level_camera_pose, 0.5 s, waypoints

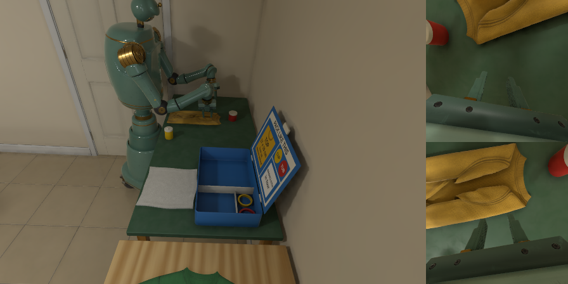R 4 755 1321, 5 97 24, 100 -6 3, 41. L 40 750 1572, 13 97 -20, -83 22 52, 39. Base. Camera 1597, 3 59 80, 100 -5 0
R501689580505597524600494503041 L510688643513597480417522552039 B500500500

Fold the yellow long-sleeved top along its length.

R510691583500598521600500499041 L515691633501598480405507529040
